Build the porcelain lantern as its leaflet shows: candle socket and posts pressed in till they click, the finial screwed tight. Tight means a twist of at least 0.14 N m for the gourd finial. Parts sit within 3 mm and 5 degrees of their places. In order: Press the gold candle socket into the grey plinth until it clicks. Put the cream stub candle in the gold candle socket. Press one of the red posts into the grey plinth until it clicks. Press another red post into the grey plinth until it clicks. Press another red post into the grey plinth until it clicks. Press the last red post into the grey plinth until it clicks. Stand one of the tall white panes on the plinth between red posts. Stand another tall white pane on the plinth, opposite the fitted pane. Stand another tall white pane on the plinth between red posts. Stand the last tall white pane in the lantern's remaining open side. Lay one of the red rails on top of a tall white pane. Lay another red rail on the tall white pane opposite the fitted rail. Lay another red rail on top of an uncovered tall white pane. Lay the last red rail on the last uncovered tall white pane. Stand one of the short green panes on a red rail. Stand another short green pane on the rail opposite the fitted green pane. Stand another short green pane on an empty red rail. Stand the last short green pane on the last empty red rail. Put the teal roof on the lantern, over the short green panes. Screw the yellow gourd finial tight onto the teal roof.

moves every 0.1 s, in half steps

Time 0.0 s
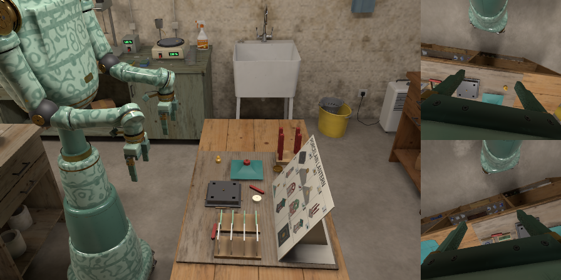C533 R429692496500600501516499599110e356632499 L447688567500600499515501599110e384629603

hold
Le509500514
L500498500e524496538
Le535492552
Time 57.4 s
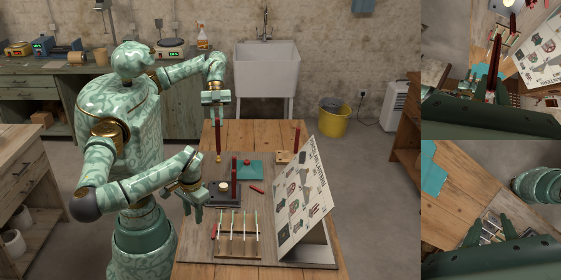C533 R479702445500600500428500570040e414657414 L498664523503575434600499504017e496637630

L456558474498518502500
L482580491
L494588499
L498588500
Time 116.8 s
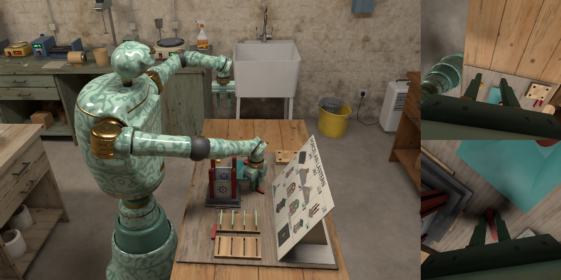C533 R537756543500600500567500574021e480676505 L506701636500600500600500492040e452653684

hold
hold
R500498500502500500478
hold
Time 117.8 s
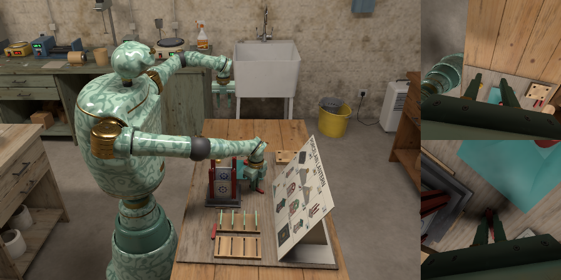C533 R537754543500600500567500574012e481674504 L506701636500600500600500492040e452653684

R500424498
R500404498
R498390500
R496388501
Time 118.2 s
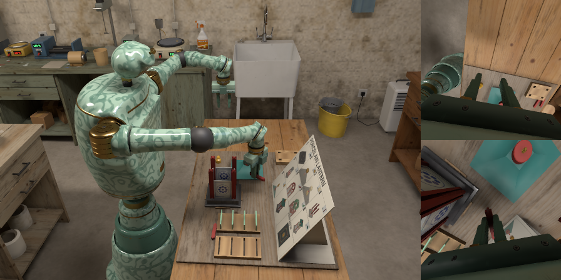C533 R537735543501600500567499574012e484660497 L506701636500600500600500492040e452653684

R486388501
R472392501500496502500e494420471
R451410501498478502500
R433428502498460500500
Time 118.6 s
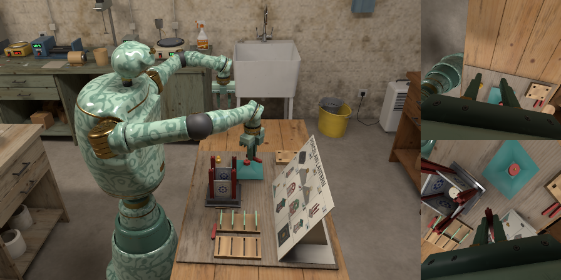C533 R531713543500600500562500579012e483643490 L506701636500600500600500492040e452653684

R413456504500448502500
R399476503498442502500
R395488503498440502500
R399498505498446502500
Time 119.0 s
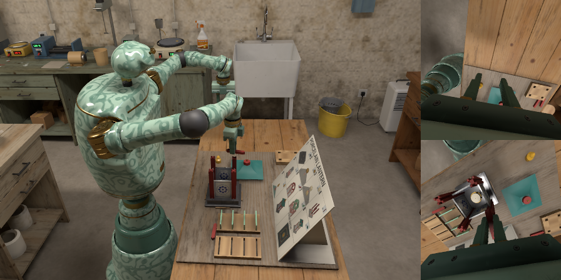C533 R514707543501600499530500595012e480636480 L506701636500600500600500492040e452653684

R429510503500464502500
R465520500500482502500
R488516500
hold
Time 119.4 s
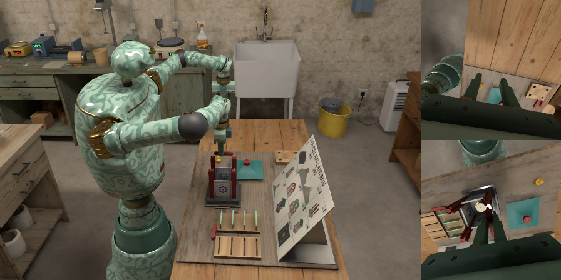C533 R501710544500600499507501600012e480637477 L506701636500600500600500492040e452653684

hold
R498500500
hold
hold
hold
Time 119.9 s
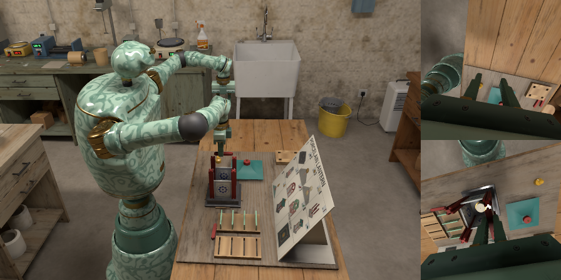C533 R501710544500600499507501600012e480637477 L506701636500600500600500492040e452653684

R498506500
R498512500
R500512500
R500512500
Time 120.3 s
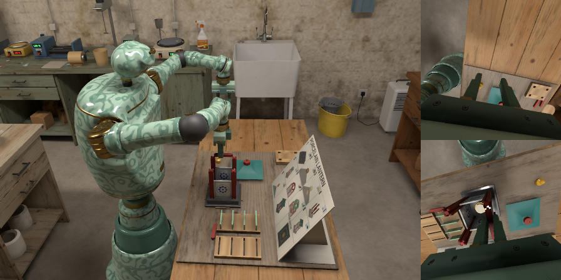C533 R501712544500600499508501600012e481638477 L506701636500600500600500492040e452653684

R500510498
R500508498
R500506500
R498502500
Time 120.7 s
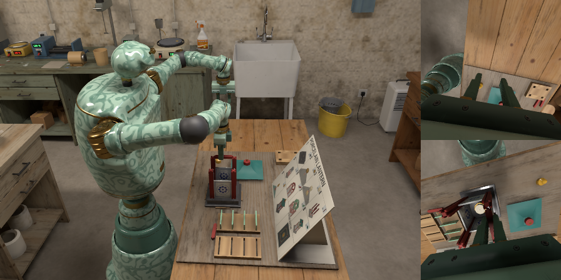C533 R501714544500600499508501600012e481640477 L506701636500600500600500492040e452653684

hold
hold
R500518500
R500538500
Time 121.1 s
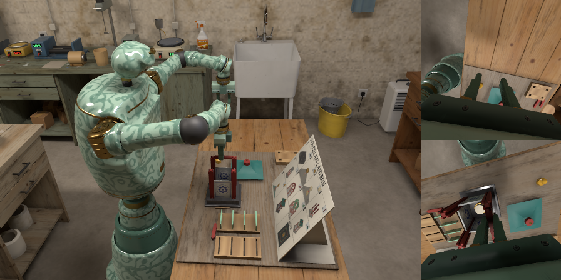C533 R501716544500600499508501600012e481640477 L506701636500600500600500492040e452653684

R500548500
R500546500
R498532500
R498518500
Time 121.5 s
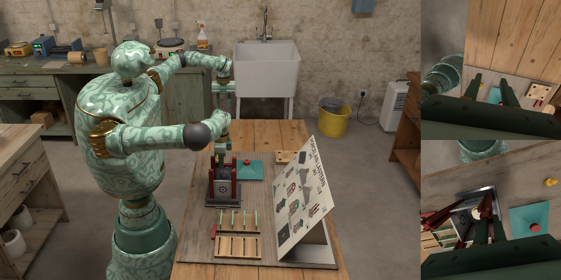C533 R501725544500600499508501600012e482647478 L506701636500600500600500492040e452653684

R498508498
hold
hold
R500500500
R500500500500500500517
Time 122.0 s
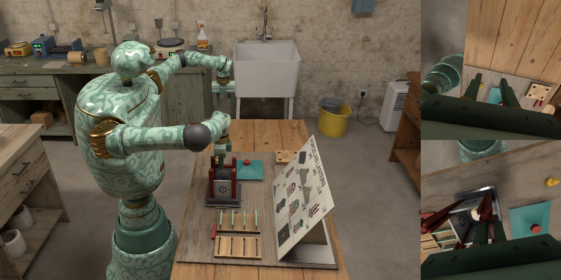C533 R501726544500600500508500600012e482647478 L506701636500600500600500492040e452653684

hold
hold
hold
R498496500
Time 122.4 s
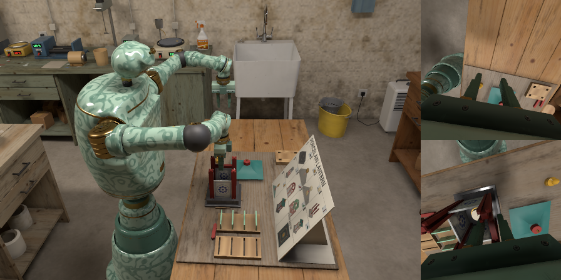C533 R501726544500600500508500600029e482647478 L506701636500600500600500492040e452653684

R498476500
R500452498
R501422494
R497406486500496500500
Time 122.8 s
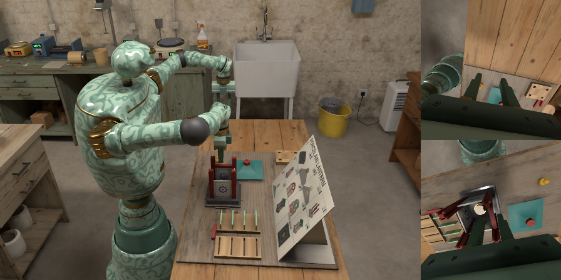C533 R501713543500600500507500600029e481641477 L506701636500600500600500492040e452653684

R493426463498478500500
R491460439498460502500
R491490420500446502500
R489508410500438500503
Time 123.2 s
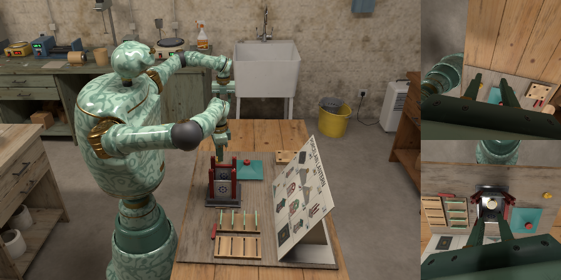C533 R499706529500600500475500597029e477637464 L506701636500600500600500492040e452653684

R488516403500436500500
R487520401498436500500
R487522399498434500500
R487522399498434502500
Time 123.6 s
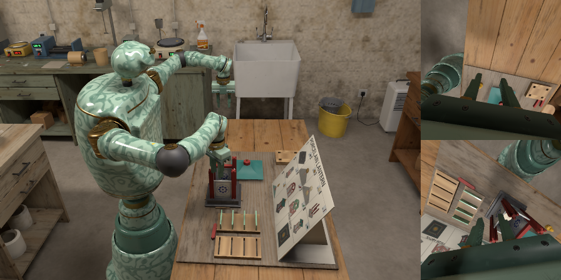C533 R497710511501600500437500577032e468645445 L506701636500600500600500492040e452653684

R485522399498436502500
R485524401498436500500
R486528403498436500500
R489532410498438500500
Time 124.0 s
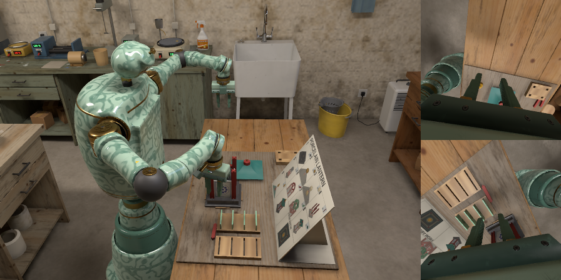C533 R494716486500600500406500533032e453654429 L506701636500600500600500492040e452653684

R491546430500452500500
R493562450500470500500
R495576472498486500500
R498584488
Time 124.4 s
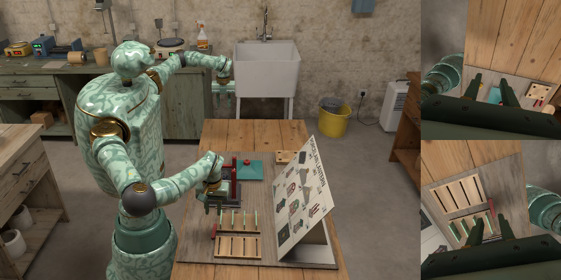C533 R493731477499600500401499513032e445663424 L506701636500600500600500493040e452653684

R499586496
R498586500
R498570502
R500548502
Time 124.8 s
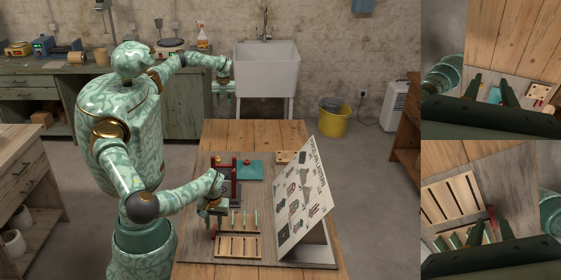C533 R493746477499600500401499514032e446672426 L506701636500600500600500492040e452653684

R500526502
hold
R498500500
hold
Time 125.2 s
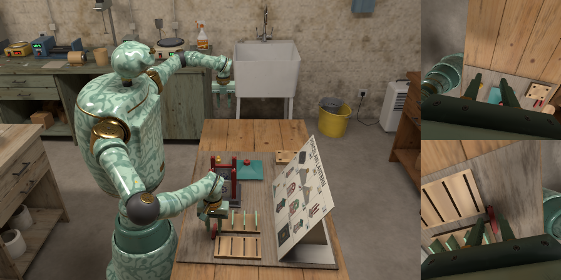C533 R493750477499600500401499514032e446674426 L506701636500600500600500492040e452653684

hold
hold
R498512500500500500490
R496524501
R496528501
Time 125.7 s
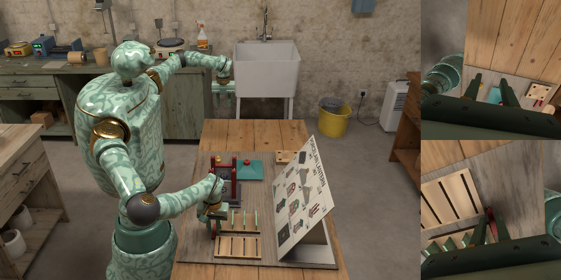C533 R492752477499600500401499514022e446675427 L506701636500600500600500492040e452653684

R498524500
R498514500
hold
R500502500
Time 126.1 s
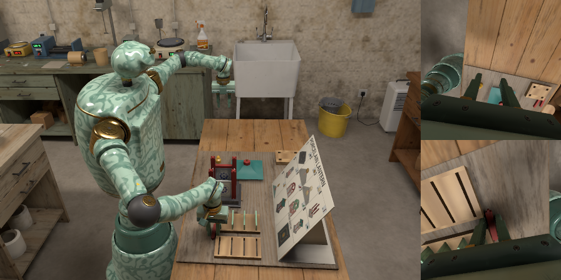C533 R492756477499600500401499514022e446677427 L506701636500600500600500492040e452653684

R500500500502500500478
hold
hold
R498500498
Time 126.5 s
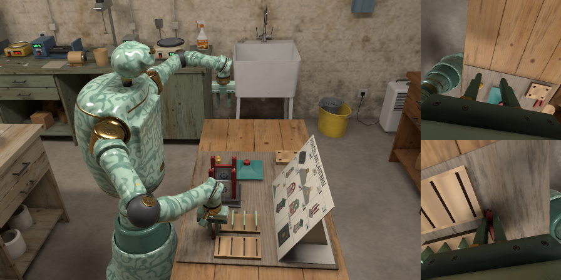C533 R492756477500600500401499514012e445677427 L506701636500600500600500492040e452653684

hold
hold
hold
R500478500
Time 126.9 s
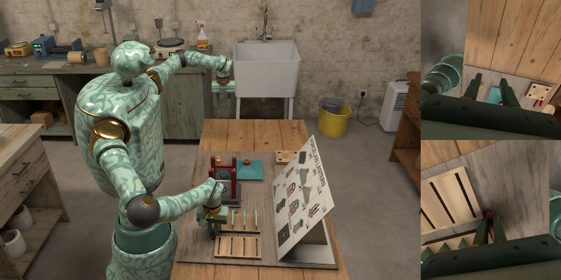C533 R492756477499600500401499514012e445677427 L506701636500600500600500492040e452653684

R500452502
R499424506
R500408512500504500500
R502412524500518500500
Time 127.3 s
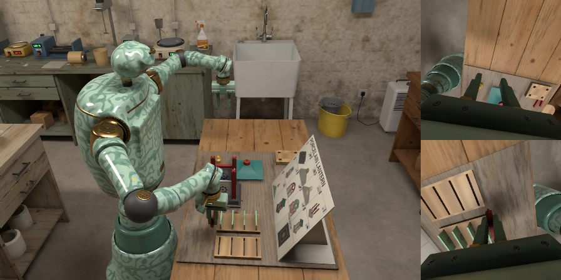C533 R492739479501600501401500517012e445670425 L506701636500600500600500492040e452653684

R505426538498532500500
R507438548500546502500
R508446551500558502500
R508450555500562500500
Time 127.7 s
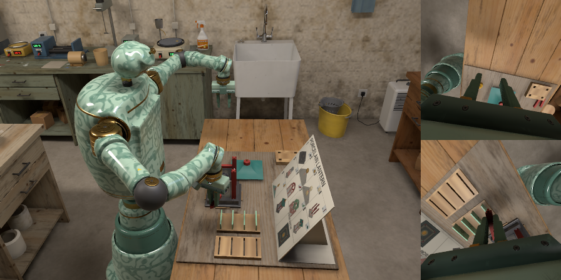C533 R494727488500600500412500547012e452662429 L506701636500600500600500492040e452653684

R509452559500560500500
R510452563502562500500
R508452566502562500500
R508450564500562500500
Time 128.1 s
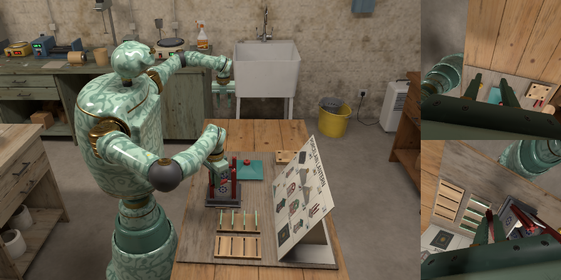C533 R496715503500600500447500585012e462653437 L506701636500600500600500492040e452653684

R508450564500562500500
R508452564502562500500
R508456564502560500500
R506472556500556500500
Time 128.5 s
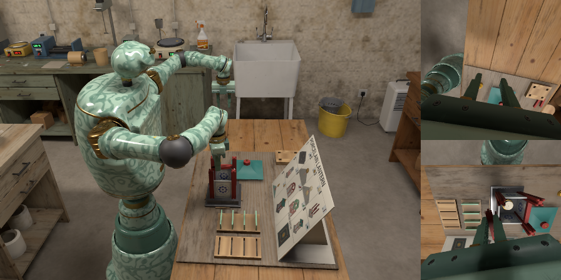C533 R497706515500600500485501599012e470641449 L506701636500600500600500492040e452653684

R507494546500548500500
R503518528502528500500
R500530510
R500522500
